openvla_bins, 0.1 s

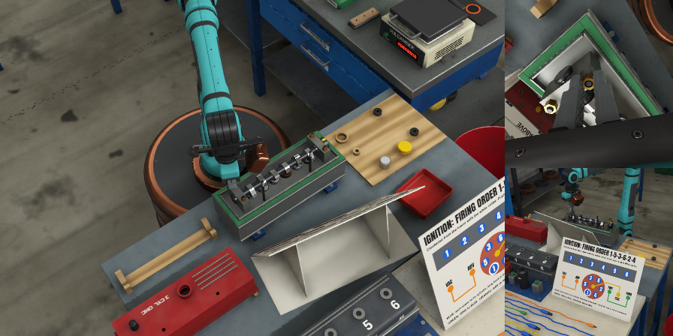R -57 37 1689, 7 58 81, -16 -80 59, 12. Camera 1553, -7 -58 -81

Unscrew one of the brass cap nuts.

128 128 128 125 104 95 0
